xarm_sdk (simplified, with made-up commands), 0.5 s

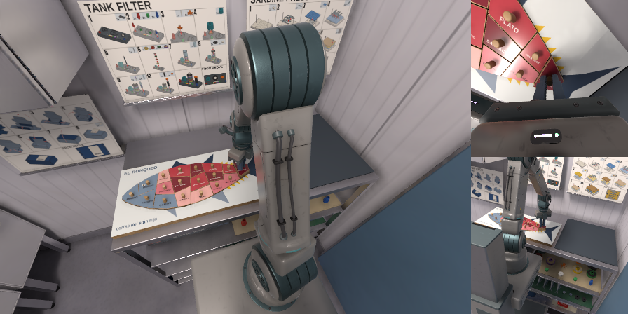R 439 -31 57, 0 0 -100, 65 -76 0, 12. Base. Head -17 49. Camera -1 128 641, 63 -19 -75, -29 -96 0
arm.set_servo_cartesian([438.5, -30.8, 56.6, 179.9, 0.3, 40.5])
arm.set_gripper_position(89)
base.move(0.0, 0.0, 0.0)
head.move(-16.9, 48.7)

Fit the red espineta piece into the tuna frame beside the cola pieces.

arm.set_servo_cartesian([438.4, -31.2, 40.7, 179.9, 0.3, 40.5])
arm.set_gripper_position(0)
base.move(0.0, 0.2, 0.0)
